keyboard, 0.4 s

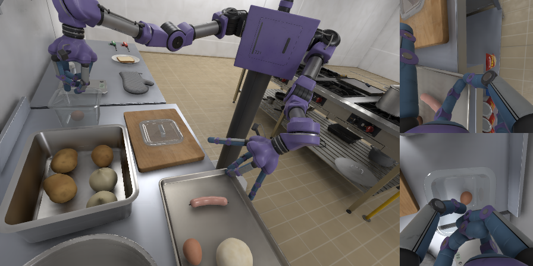R -403 360 657, -11 99 -12, -85 -3 53, 41, tips 0 -13 174, -14 0 154, -1 48 192, 25 0 113. L 202 490 478, -60 79 10, 41 20 89, 0, tips 0 4 176, 130 0 171, 0 -16 177, -130 0 171. Camera 510, 11 58 80, 98 -18 0

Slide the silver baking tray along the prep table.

R> a1 r41 s1 x2 thumb 0 2 -2 L> d34 w13 e5
